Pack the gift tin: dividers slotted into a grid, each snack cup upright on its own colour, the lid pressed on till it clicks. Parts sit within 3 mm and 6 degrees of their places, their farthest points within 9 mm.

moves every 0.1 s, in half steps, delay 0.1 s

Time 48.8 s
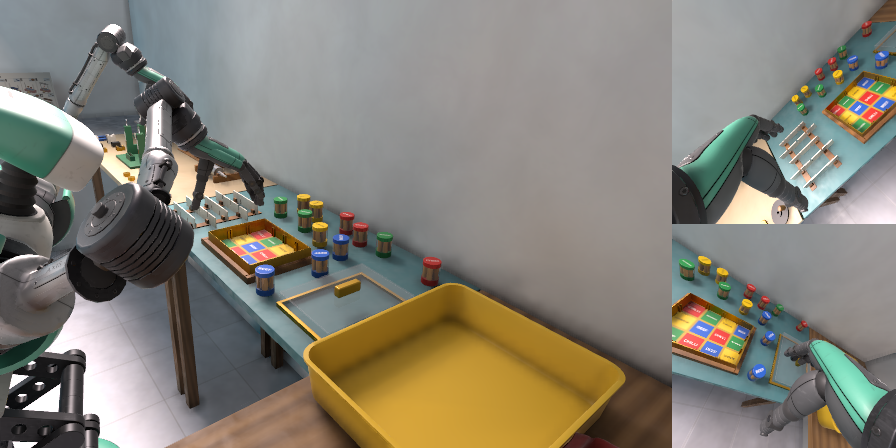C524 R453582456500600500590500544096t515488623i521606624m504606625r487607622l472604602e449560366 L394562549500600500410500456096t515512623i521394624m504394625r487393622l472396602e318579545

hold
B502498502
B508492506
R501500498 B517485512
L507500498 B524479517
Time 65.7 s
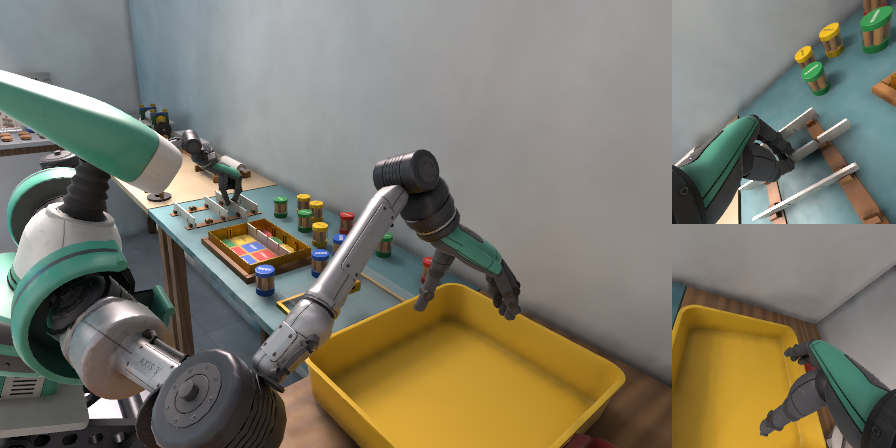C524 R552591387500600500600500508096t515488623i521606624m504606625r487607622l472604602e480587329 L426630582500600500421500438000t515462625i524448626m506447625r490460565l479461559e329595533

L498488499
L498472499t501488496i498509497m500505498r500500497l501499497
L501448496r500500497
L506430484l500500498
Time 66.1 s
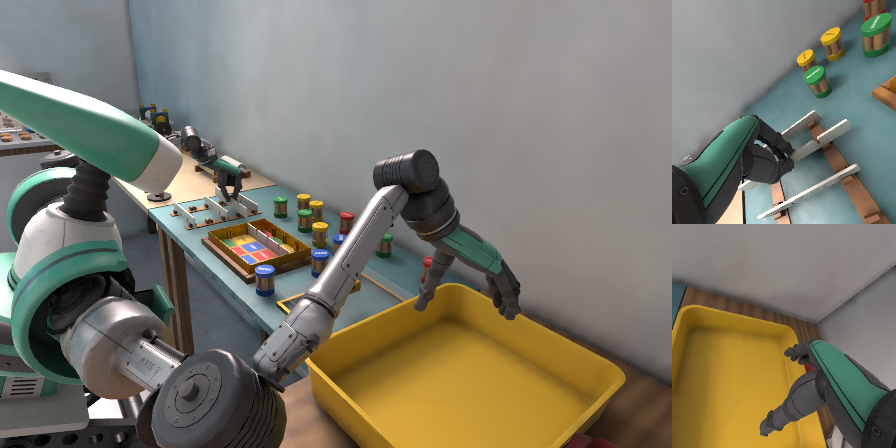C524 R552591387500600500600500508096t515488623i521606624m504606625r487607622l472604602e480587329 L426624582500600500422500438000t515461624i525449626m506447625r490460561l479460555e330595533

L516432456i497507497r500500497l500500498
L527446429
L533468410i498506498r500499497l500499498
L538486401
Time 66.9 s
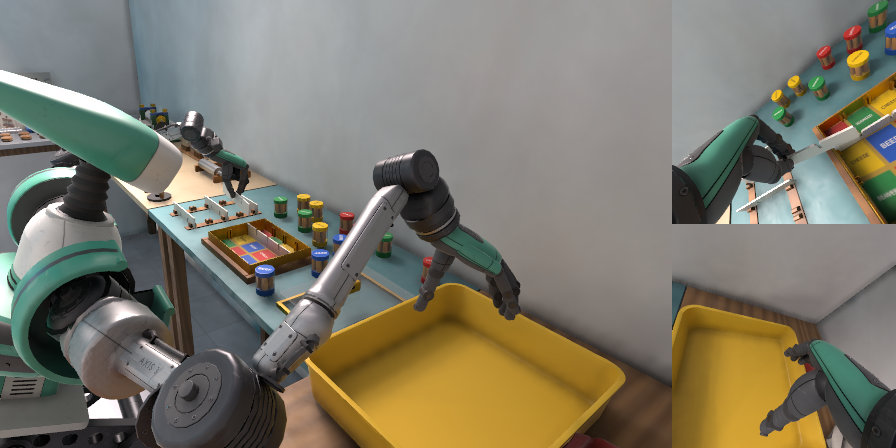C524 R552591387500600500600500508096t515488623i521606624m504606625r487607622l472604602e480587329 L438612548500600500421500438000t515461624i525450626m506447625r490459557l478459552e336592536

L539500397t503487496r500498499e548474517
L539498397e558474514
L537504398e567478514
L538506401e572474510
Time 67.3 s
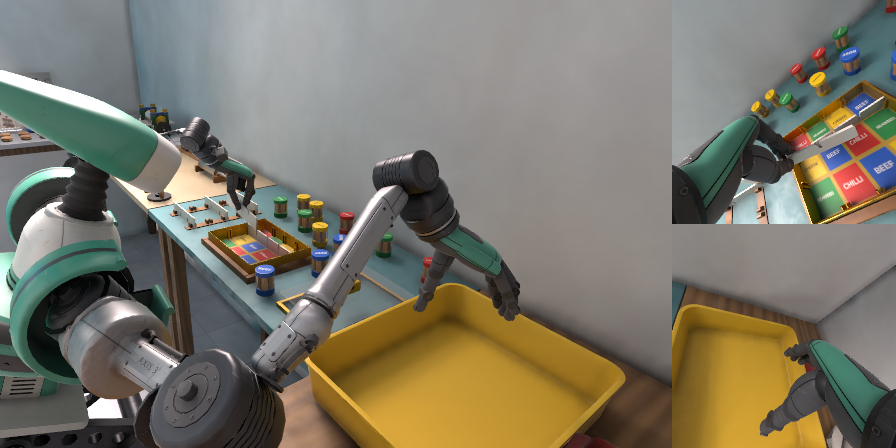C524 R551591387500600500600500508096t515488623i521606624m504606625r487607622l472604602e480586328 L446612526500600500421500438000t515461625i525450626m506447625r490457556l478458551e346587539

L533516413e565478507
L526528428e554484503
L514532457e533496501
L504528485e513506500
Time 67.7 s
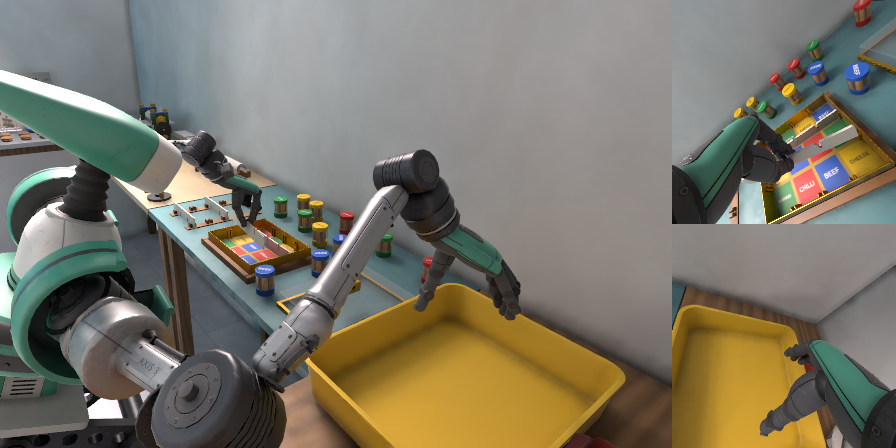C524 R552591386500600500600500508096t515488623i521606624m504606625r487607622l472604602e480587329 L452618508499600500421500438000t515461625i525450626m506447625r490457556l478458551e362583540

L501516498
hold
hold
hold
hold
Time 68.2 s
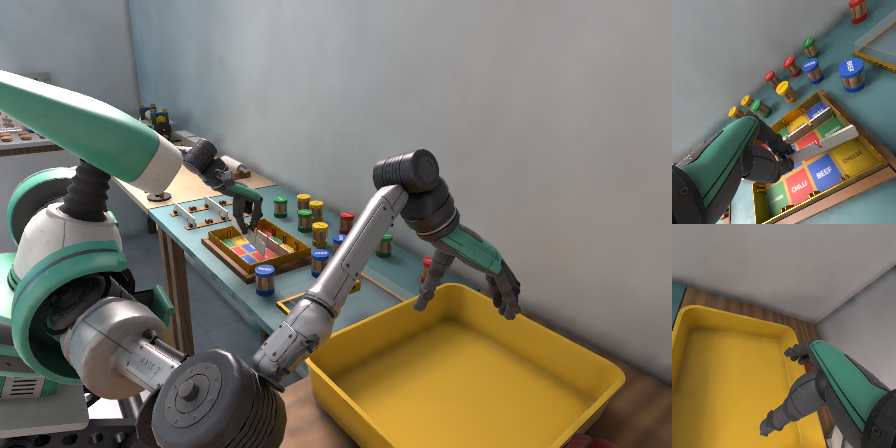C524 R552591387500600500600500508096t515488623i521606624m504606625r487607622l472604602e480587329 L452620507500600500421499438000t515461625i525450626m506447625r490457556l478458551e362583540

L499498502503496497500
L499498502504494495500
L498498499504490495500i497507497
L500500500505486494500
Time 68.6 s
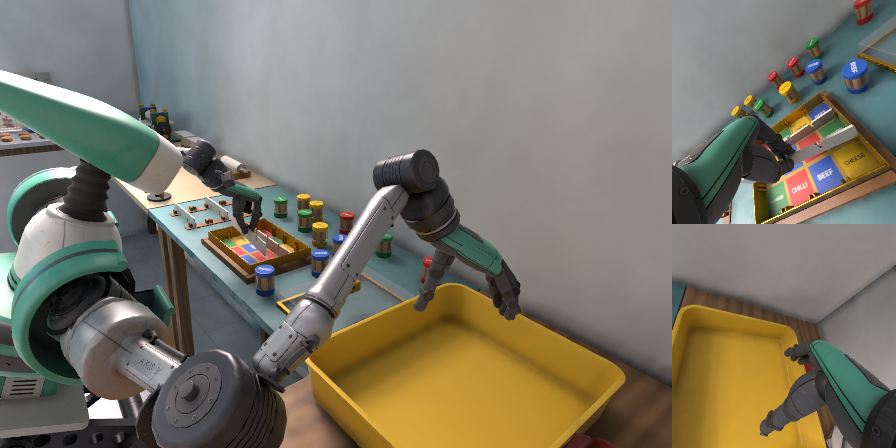C524 R552591387500600500600500508096t515488623i521606624m504606625r487607622l472604602e480587329 L452620508502600501423502436000t515461625i525450626m506447625r490457556l478458551e362583540

L500500500505486494500
L499500502504490495500
hold
hold
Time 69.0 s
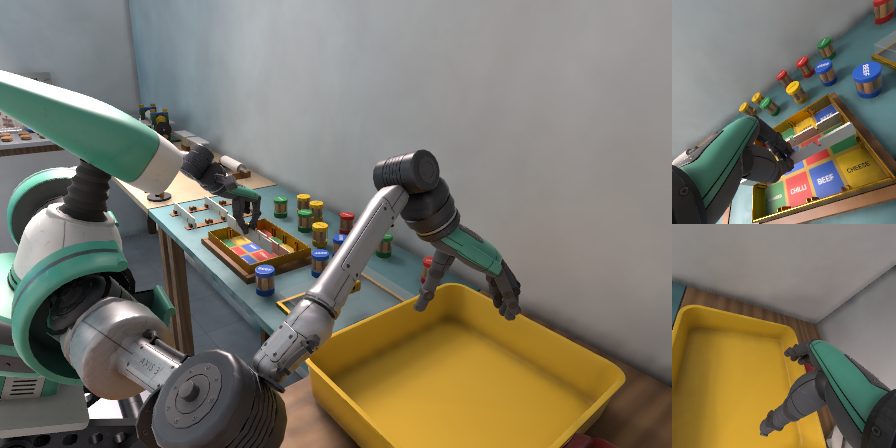C524 R552591387500600500600500508096t515488623i521606624m504606625r487607622l472604602e480587329 L452620508505600505429507429000t515461625i524449626m506447625r490457556l478458551e364583540

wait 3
L498500499502502501500
L500502497500504503500
L500504497500504503500
L501506498502504501500
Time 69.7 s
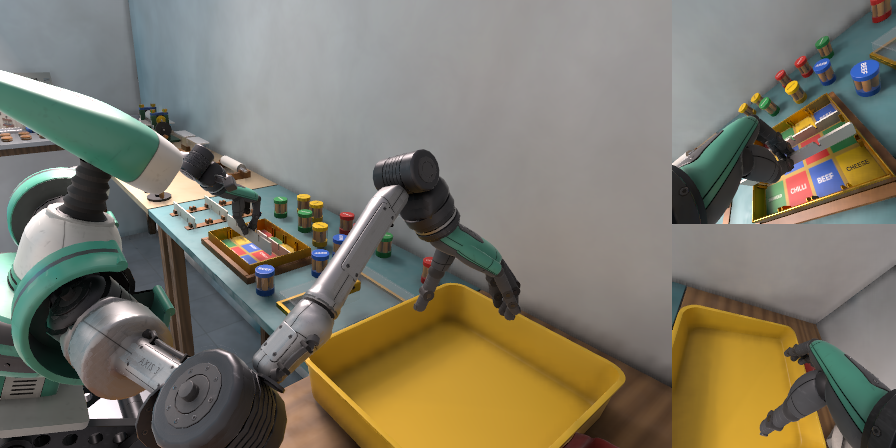C524 R552591387500600500600500508096t515488623i521606624m504606625r487607622l472604602e480587329 L452621508504600505428506431000t515461625i524449626m506447625r490457556l478458551e364583540

L500510500
L498514499
L498518499
L500524500
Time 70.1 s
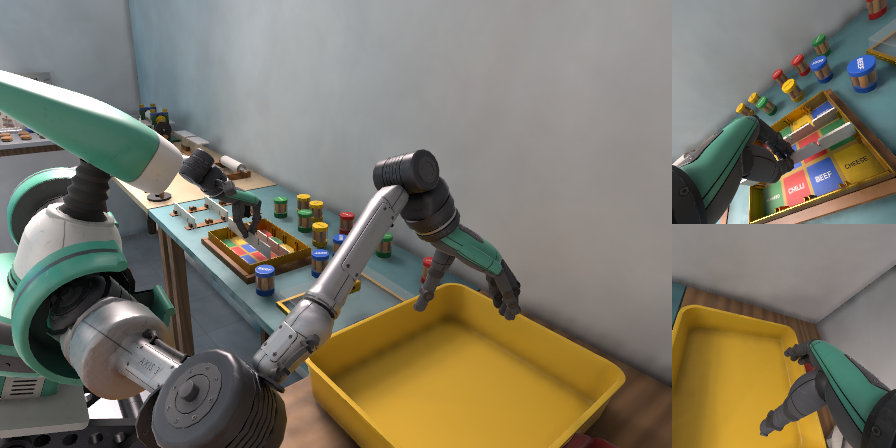C524 R552591387500600500600500508096t515488623i521606624m504606625r487607622l472604602e480587329 L452624507504600505427506432000t515461625i524449626m506447625r490457556l478458551e364584541

L500528500
L498528499
L500522500
L500516500
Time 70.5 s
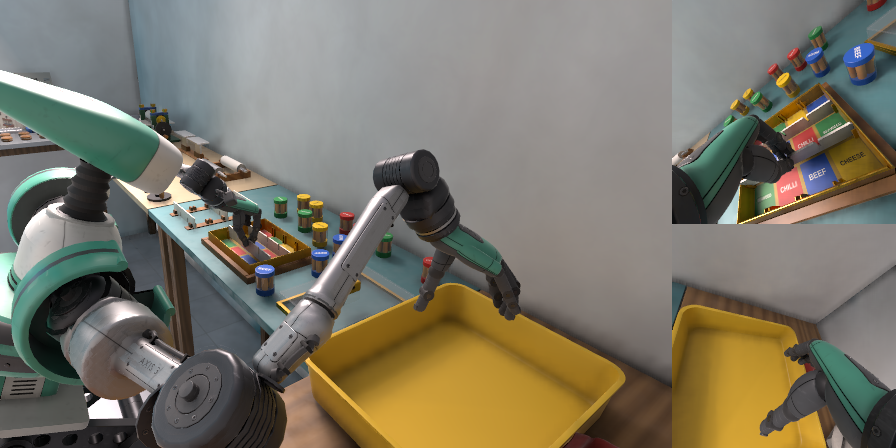C524 R552591387500600500600500508096t515488623i521606624m504606625r487607622l472604602e480587329 L452630507504600505427507432000t515461625i524449626m506447625r490457556l478458551e364587541

L500510500
hold
hold
hold
hold
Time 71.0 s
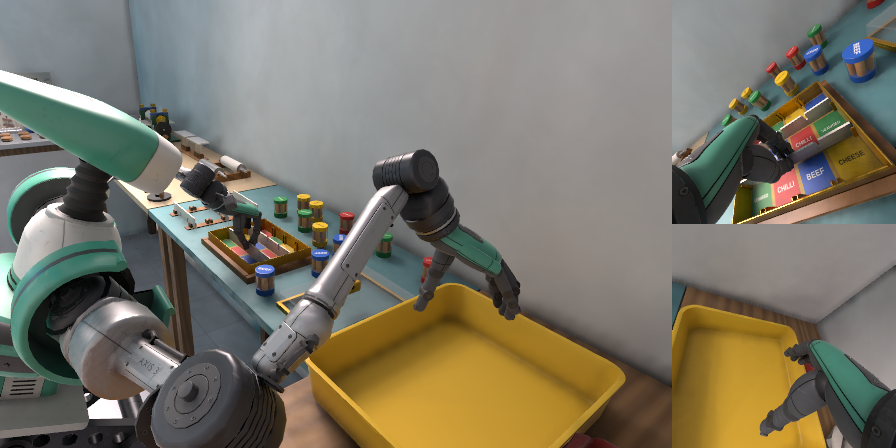C524 R551591387500600500600500508096t515488623i521606624m504606625r487607622l472604602e480587329 L453631507504600505427507432000t515461625i524449626m506447625r490457556l478458551e364587541

Lt502493498i499504499m500503499
Lt501500500i500500501m500501500
Lt500501500i500499500m500499500
Lt500502500i500496501m500498500
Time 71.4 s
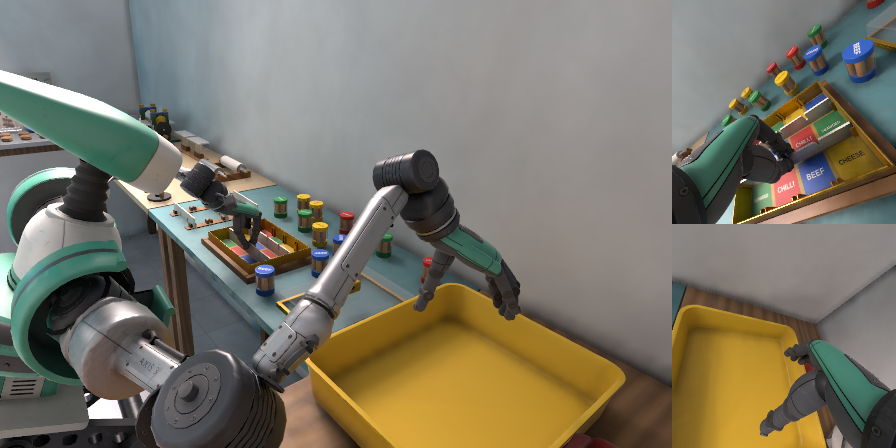C524 R551591387500600500600500508096t515488623i521606624m504606625r487607622l472604602e480587329 L453631507504600505427507432000t515462625i524448626m506447626r490457556l478458551e364587541

Lt500502500i500497500m500497500
Lt500502500i501493501m500497500
Lt500504500i500494499m500496500r500502503l500501503
Li500491500r500503504
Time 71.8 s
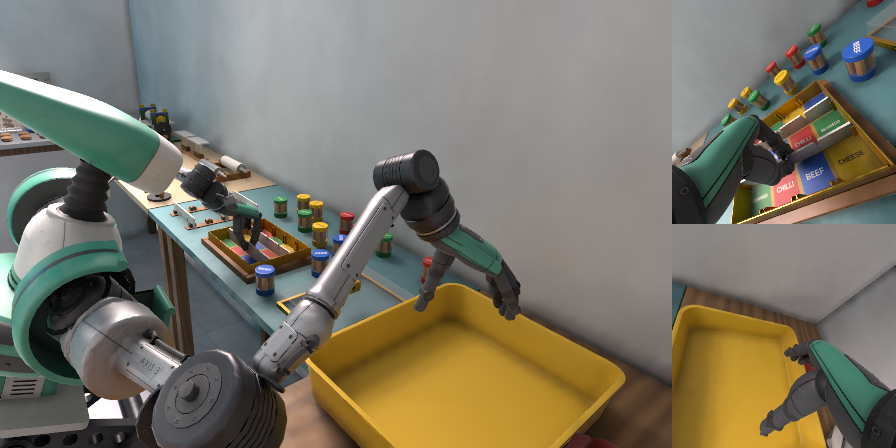C524 R552591387500600500600500508096t515488623i521606624m504606625r487607622l472604602e480587329 L453631507504600505427506432006t514465625i524445627m506443626r490457556l478459551e364587541

Lt501500500i501492500r500502506l501502506
Li500497500l500501504
Li500501499l500500502
Lr500500502l500500502
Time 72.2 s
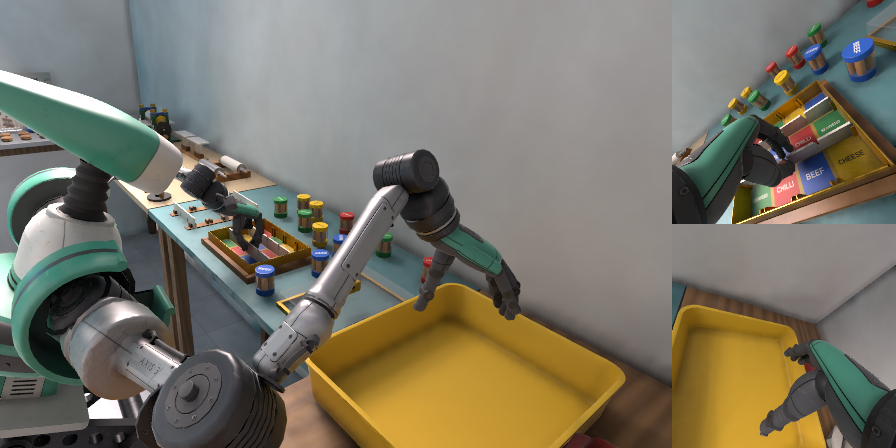C524 R552591387500600500600500508096t515488623i521606624m504606625r487607622l472604602e480587329 L453631507504600505427506432010t515466625i524440626m506441626r490459562l478460557e364587541

L498492499r500500502
L498482499r500500502
L500464500r500500502l501500502e500482497
L500440500e498470496
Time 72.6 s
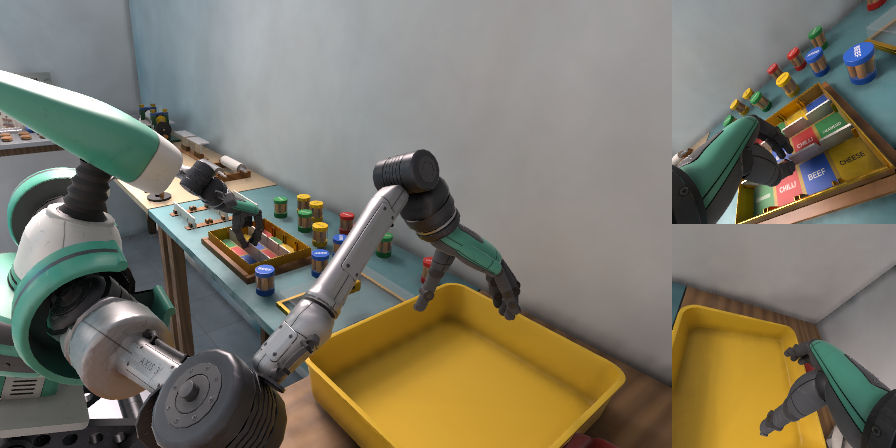C524 R552591387500600500600500508096t515488623i521606624m504606625r487607622l472604602e480587329 L453627507504600505427507432009t515465625i524441625m506441626r490459565l478461558e364585541

L494428508t500504499i500496500m500496499
L485432521r500500501
L473448545499502502500t500504500m500496500
L460468571
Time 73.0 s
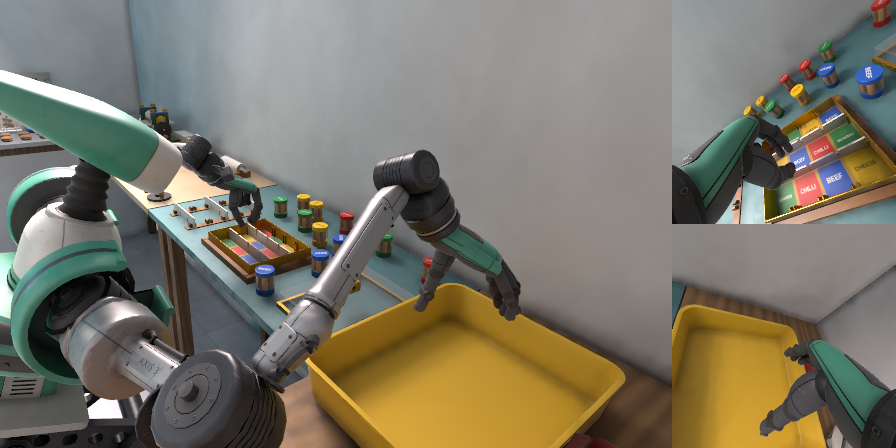C524 R552591386500600500600500508096t515488623i521606624m504606625r487607622l472604602e480587328 L450613512504600505427506432017t515469624i524437625m506437625r490459566l479461560e358582540

L451484587497502503500
L448494592496504502500
L448498592496504502500
L446500593499504502500
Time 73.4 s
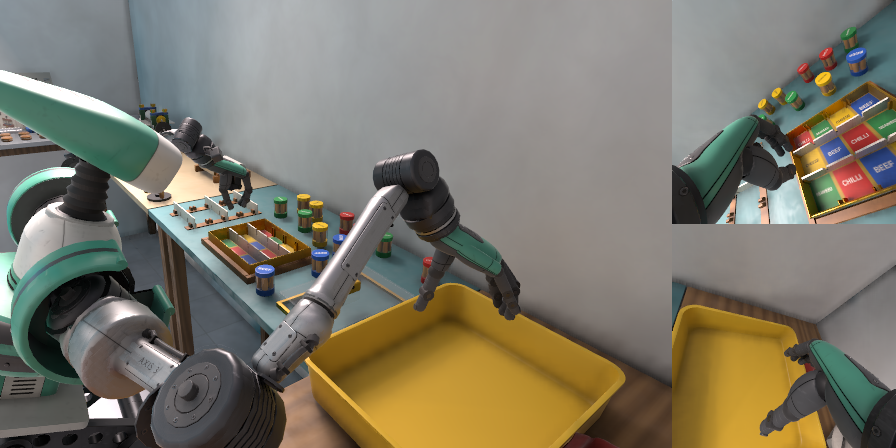C524 R551591387500600500600500508096t515488623i521606624m504606625r487607622l472604602e480587329 L439611532503600503425504434018t515470625i524437625m506437625r490459566l479461560e340589537

L448500592499504502500
L448500592497504503500
L448500592497504503500
L448502592499504502500
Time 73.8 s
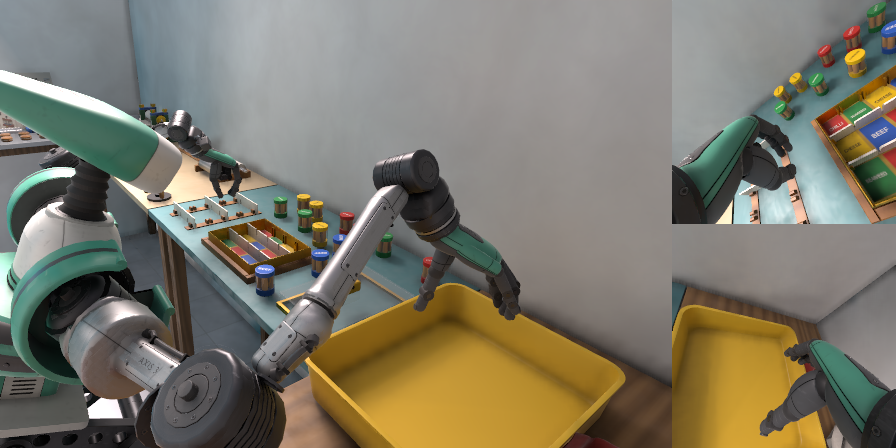C524 R552591387500600500600500508096t515488623i521606624m504606625r487607622l472604602e480587328 L428611552501600501423501436018t515470625i524437625m506437625r490459566l479461560e328594532

L449506590499504502500
L451512587
L460526571500502503500
L474542544e485512493
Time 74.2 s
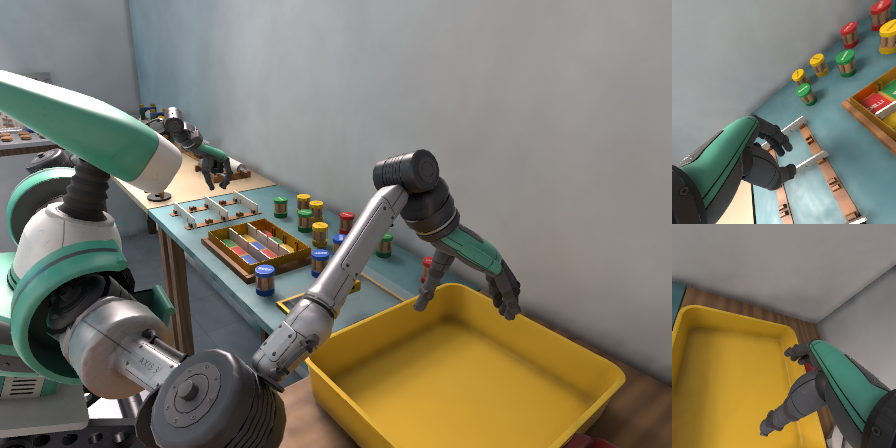C524 R551591387500600500600500508096t515488623i521606624m504606625r487607622l472604602e480587329 L418614571500600500421500438018t515470625i524437625m506437625r490459566l479461560e323595529

L488544521e487512494
L495536506e489508494
L498520499e493502496
Le496502499
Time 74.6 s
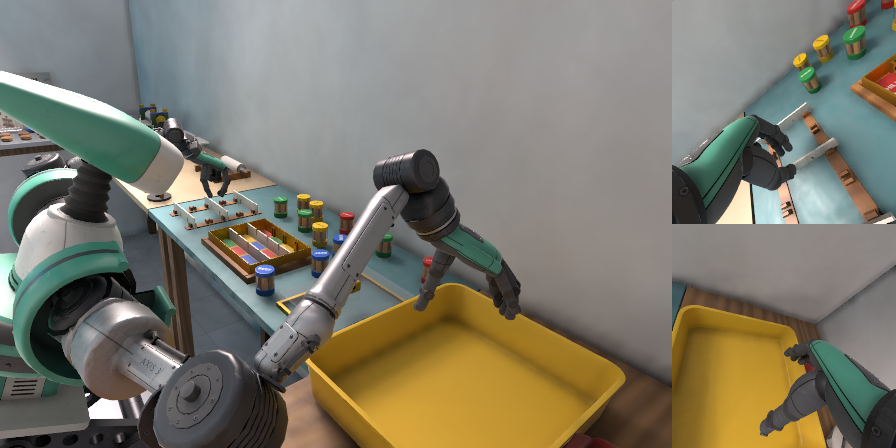C524 R552591387500600500600500508096t515488623i521606624m504606625r487607622l472604602e481587329 L416621574499600500421500438018t515470625i524437625m506437625r490459566l479461560e321597528

L501500498
hold
hold
hold
L499506502
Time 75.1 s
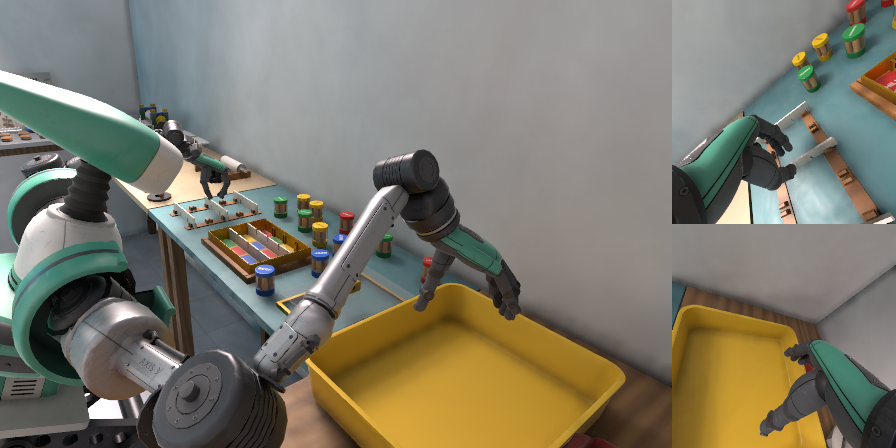C524 R552591387500600500600500508096t515488623i521606624m504606625r487607622l472604602e481587329 L416622573500600500421500438018t515470625i524437625m506437625r490459566l479461560e321597528

L499516504
L499528504
L499534504500498500500t500496500i500502500m500503500
L499528502t500494500i500504500m500505500
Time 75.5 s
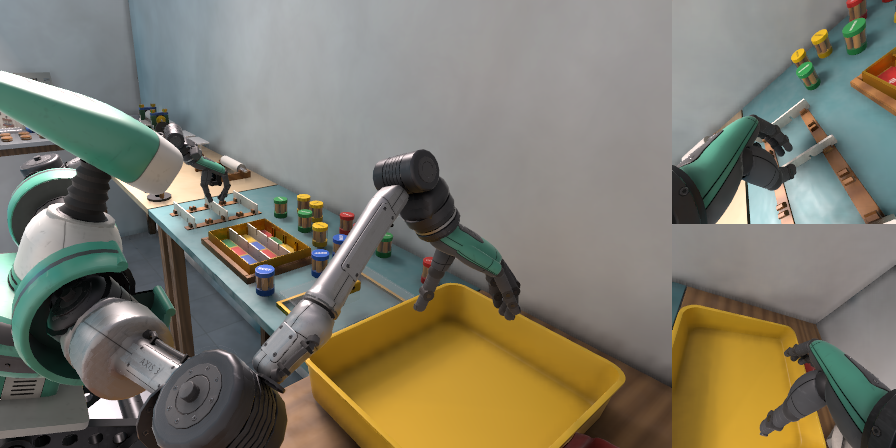C524 R552591387500600500600500508096t515488623i521606624m504606625r487607622l472604602e481587329 L416626574500600500421500438018t515470625i524437625m506437625r490459566l479461560e320598527

L500518500t500494500i500505500m500505500
L500510500t500494500i500505500m500505500
Lt500495500i500505500m500505500
Lt500495500i500505500m500505500
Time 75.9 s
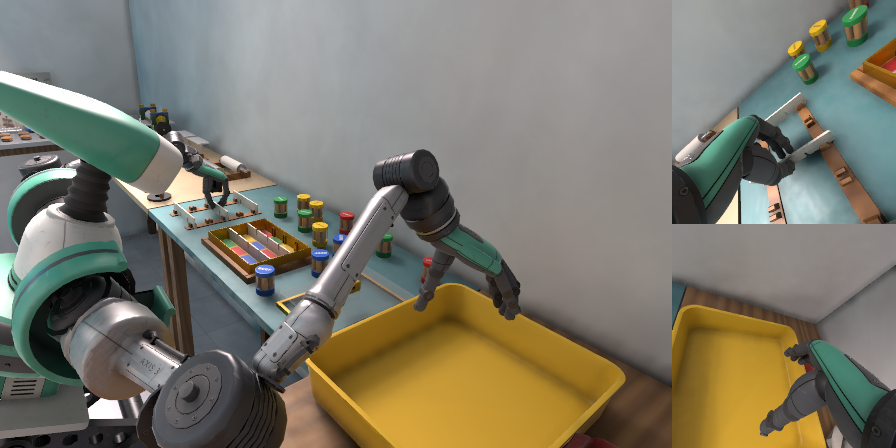C524 R552591387500600500600500508096t515488623i521606624m504606625r487607622l472604602e481587329 L416630574500600500422500438005t515463625i524443625m506443625r490459566l479461560e320598527

Lt500495500i500505500m500505500
Lt500497499i500501500m500501499
Lt500493497i499502499m500502498r500500499l500500499
L498498499t501488495i499504498m500504497r500500497l500500497
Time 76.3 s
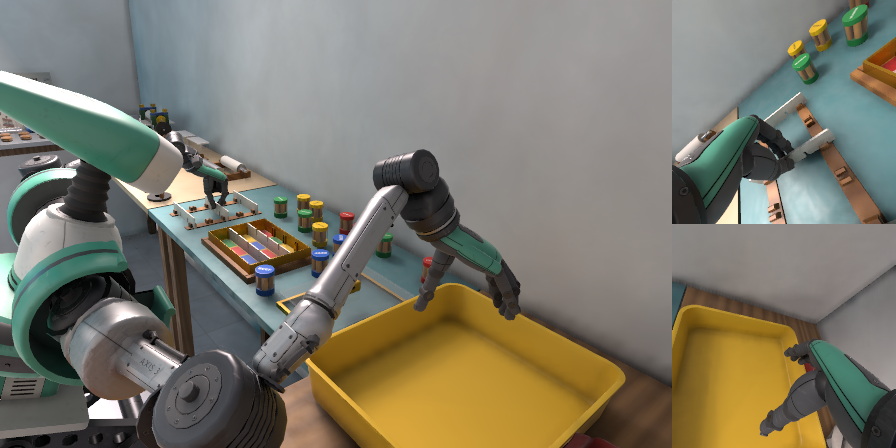C524 R552591387500600500600500508096t515488623i521606624m504606625r487607622l472604602e481587329 L416630574500600500422500438000t515461625i524446626m506445626r490459566l479461560e320598527

L498486499t501487495i499505497m500506497
L500470500r500500497
L504448495t501489496r500500497l501499498
L507432488500502500500l501499498
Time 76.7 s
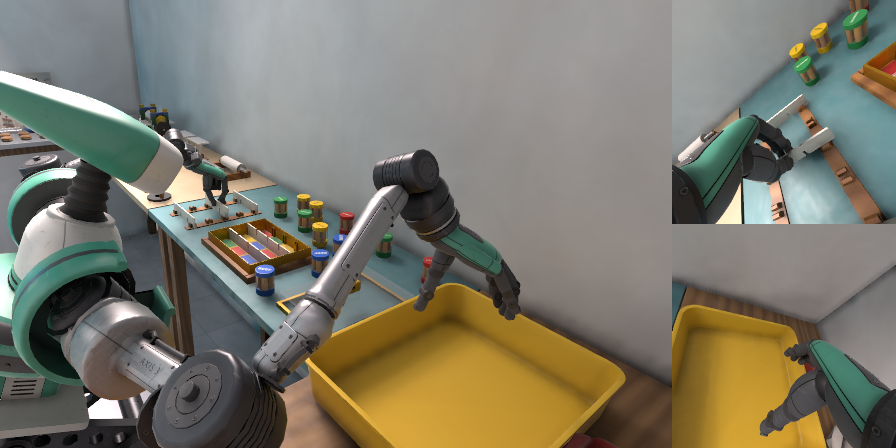C524 R552591387500600500600500508096t515488623i521606624m504606625r487607622l472604602e481587329 L416627574500600500422500438000t515459624i524446625m507445625r490460563l479461557e320598527

L517438473500510500500r500500497l501499498
L523454462500520500500r500500497l500500498
L526472459500530500500
L526484462498534499500r500499497l500500498
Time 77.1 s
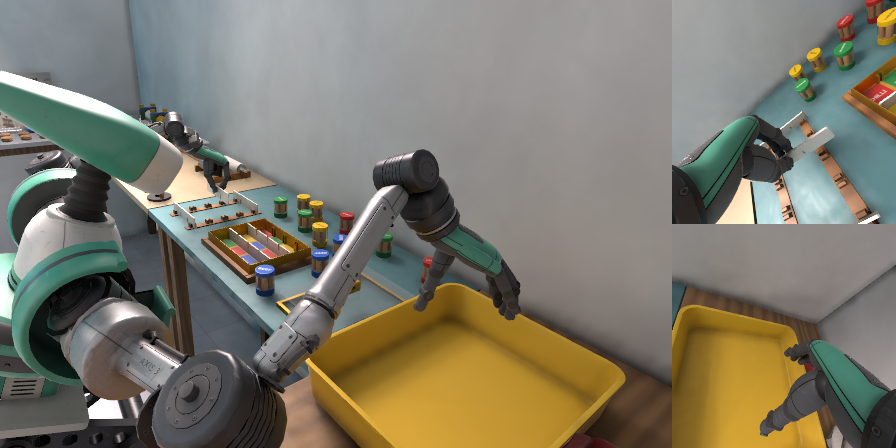C524 R552591387500600500600500508096t515488623i521606624m504606625r487607622l472604602e481587329 L419615569500600500417500444000t515459624i524446625m507446625r490459560l479459554e323596530

L525492464498538499500
L522496464500538500500
L522498464500538500500m499506497r499499499l500499499
L523498462500538500500
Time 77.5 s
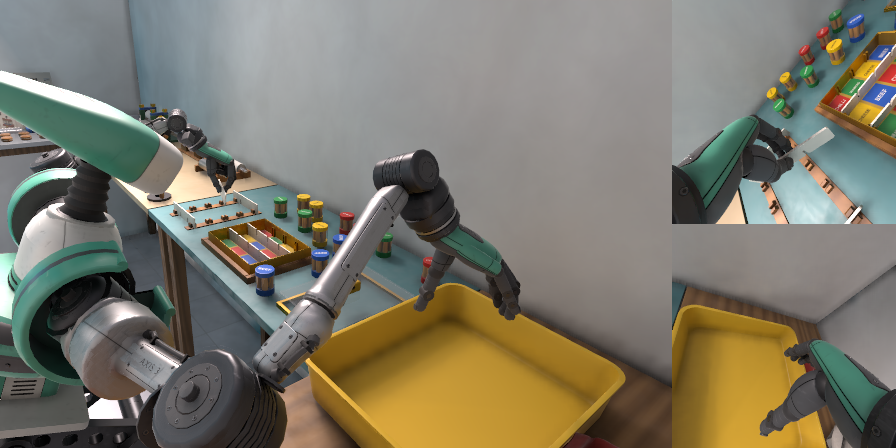C524 R552591387500600500600500508096t515488623i521606624m504606625r487607622l472604602e481587329 L425613560500600500404500472000t515459624i524446625m507446625r490459557l479459552e327595532

L525498464500538500500
L525500464497538500500r500499499l500499499
L523500462497538500500
L522500464500536500500
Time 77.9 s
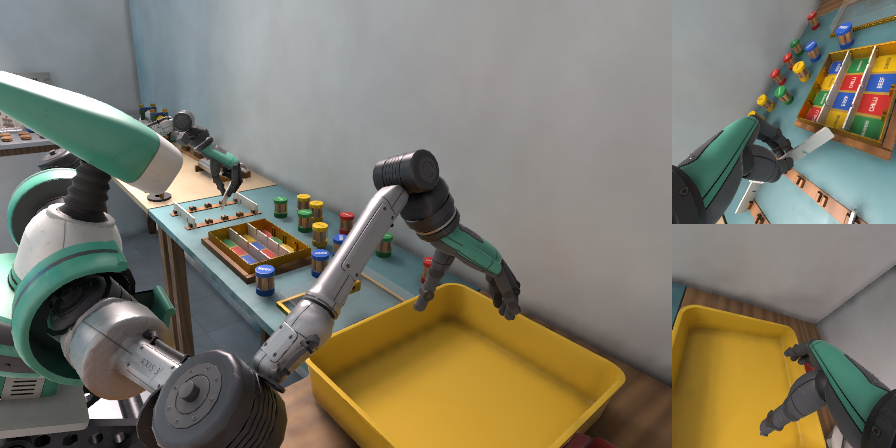C524 R552591387500600500600500508096t515488623i521606624m504606625r487607622l472604602e481587329 L431612552500600500400500501000t515459624i524446625m507446625r490458556l478458551e331594534

L522498464500536500500e522488511
L523498462500538500500e527486512
L523500462500538500500e527488512
L525502464500538500500e530490514
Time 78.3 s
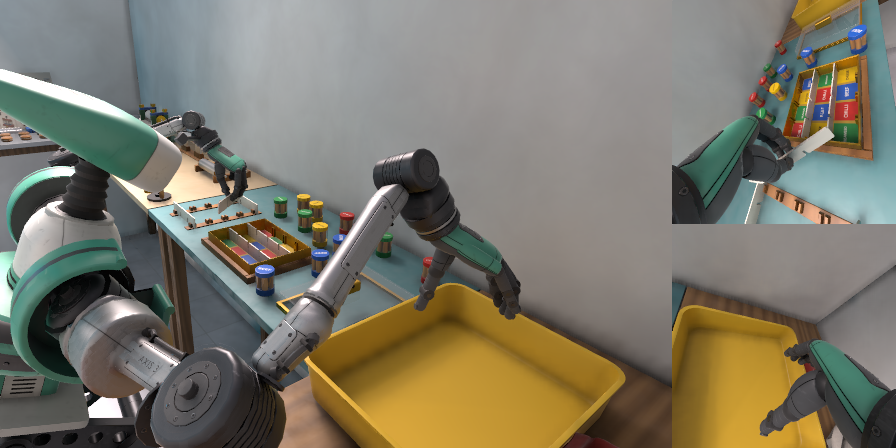C524 R551591387500600500600500508096t515488623i521606624m504606625r487607622l472604602e480586328 L435612543500600500404500529000t515459624i524446625m507446625r490457556l478458551e337591536

L525500464500538500500e533490514
L523500462500538500500e535490511
L522498464498536499500
L522498464498536499500
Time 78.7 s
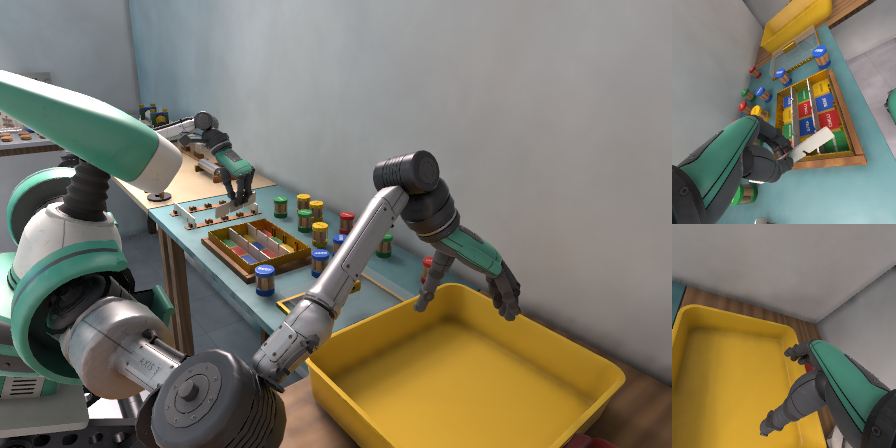C524 R552591387500600500600500508096t515488623i521606624m504606625r487607622l472604602e480586329 L441613535500600501416500555000t515459624i524446625m507446625r490457556l478458551e344589539

L522504464499538502500
L525508464499536502500
L528516460500528500500
L526524459500518500500
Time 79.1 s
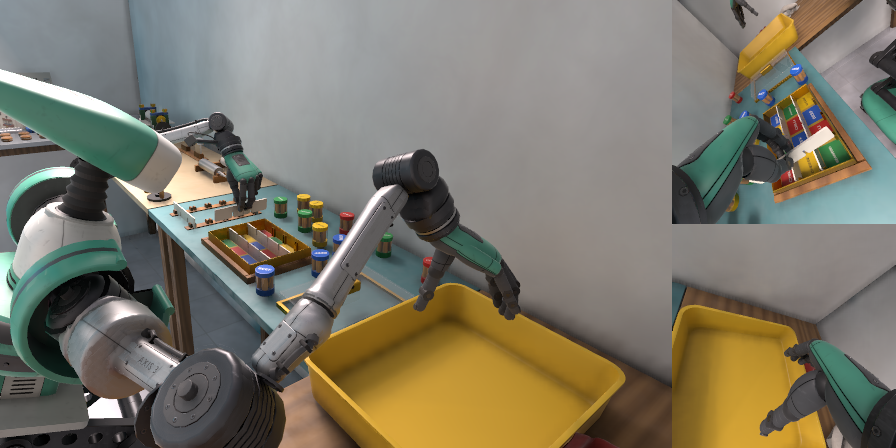C524 R552591387500600500600500508096t515488623i521606624m504606625r487607622l472604602e480586328 L446614527500600500434500575000t515459624i524446625m507446625r490457556l478458551e353588540

L516528472
L506526487
L501516498
L500506500
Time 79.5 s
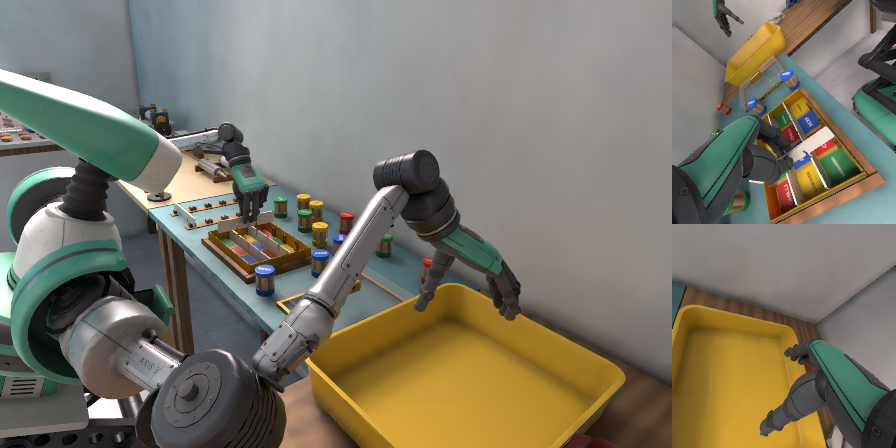C524 R552591387500600500600500508096t515488623i521606624m504606625r487607622l472604602e480586328 L449620522500600500438500579000t515459624i524446625m507446625r490457556l478458551e355590541

hold
hold
hold
L499498502500500497500
L499500502497500495500
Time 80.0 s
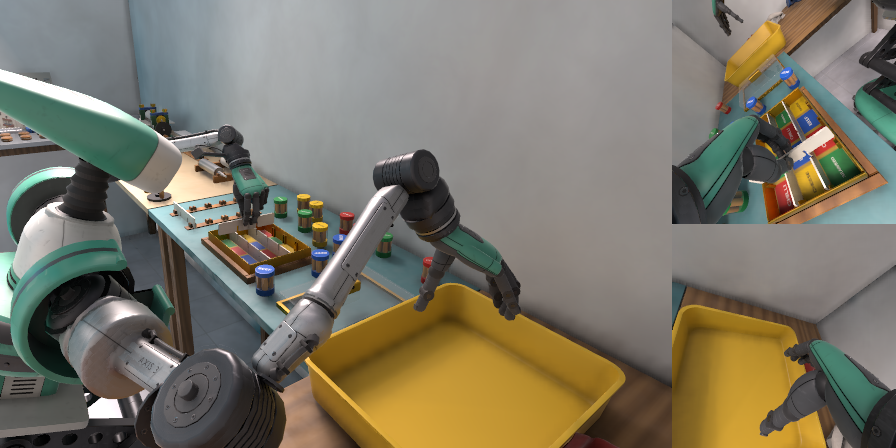C524 R552591387500600500600500508096t515488623i521606624m504606625r487607622l472604602e480586328 L449620522500600500438500578000t515459624i524446625m507446625r490457556l478458551e355590541

L497502503494500492500t502489496
L497504503493500489500
L497504503495500491500
L497504503497500495500
